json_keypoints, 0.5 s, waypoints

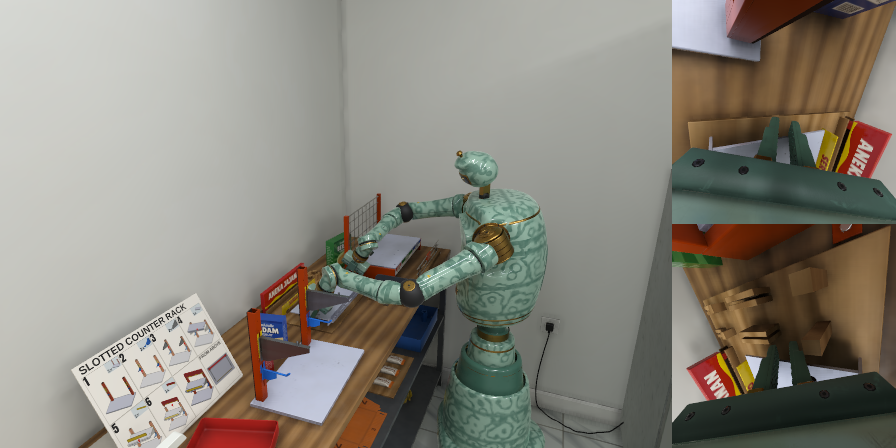R 616 -98 50, 49 -16 -86, -83 22 -51, 16. L 709 250 49, 50 -5 -86, 82 -30 49, 15. Base. Camera 334 1687 900, 17 -93 -31, -99 -17 -3
{"right": {"points": [557.3, -79.1, 153.0, 630.7, -102.0, 59.1, 600.8, -93.9, 40.7]}, "left": {"points": [648.5, 256.1, 152.8, 723.1, 244.8, 57.9, 694.4, 255.5, 40.6]}, "base": [0.0, 0.0, 0.000]}

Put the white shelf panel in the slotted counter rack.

{"right": {"points": [549.8, -75.9, 176.7, 623.9, -96.8, 83.0, 594.4, -88.8, 64.6]}, "left": {"points": [639.9, 248.2, 175.0, 713.9, 232.6, 80.2, 685.2, 243.7, 62.6]}, "base": [-0.1, -0.1, -0.001]}
